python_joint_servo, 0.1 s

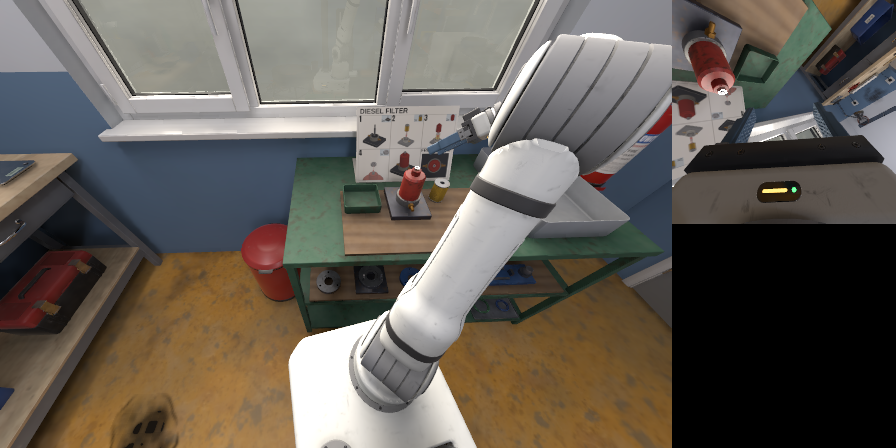R joints 52 17 93 44 93 96, 458 -260 319, 37 65 -66, -52 74 43, 83. Torso joints 432. Camera -1 131 640, 63 -16 -76, -24 -97 0
arm.servo_j([0.909, 0.292, 1.617, 0.765, 1.621, 1.677])
arm.gripper.move(0.083)
torso.move(0.432)

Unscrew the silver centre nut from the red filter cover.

arm.servo_j([0.764, 0.389, 1.419, 0.487, 1.582, 1.981])
arm.gripper.move(0.065)
